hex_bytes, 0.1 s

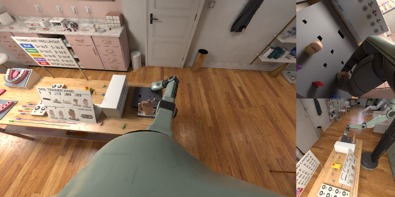R 67 820 660, -4 94 34, -99 -7 7, 3, tips 19 40 148, 21 71 150, 8 52 86, -14 49 76. Base. Head -6 55. Camera 1722, 0 82 57, 100 0 0

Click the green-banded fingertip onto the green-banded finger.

7DD80B77A80680081BFFF8008008008008008008007FA7F0800800800800800800800800
